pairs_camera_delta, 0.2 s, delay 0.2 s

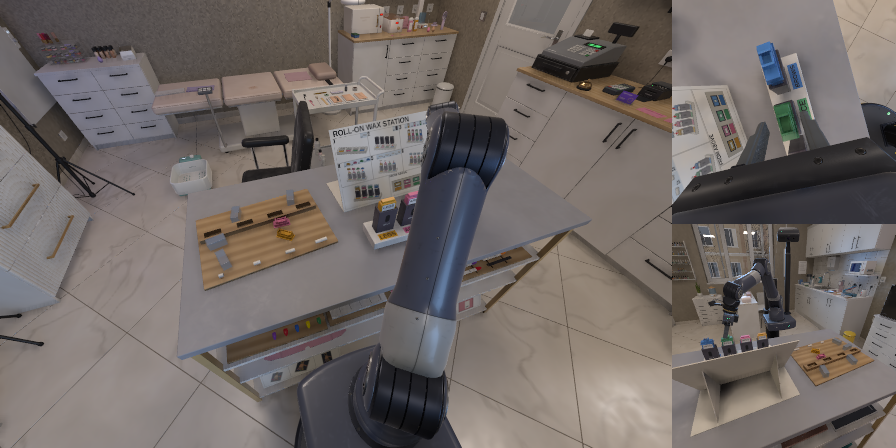R 340 -143 808, 33 55 77, 32 70 -64, 47. Base. Head -18 48. Camera 1576, 0 -67 -74

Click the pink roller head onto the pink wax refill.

position x=-88 y=-22 z=-10 rotation rx=-1.3 ry=-11.1 rz=-8.1 grip=+21 | base forward=+0 left=+0 turn_left=+0.0
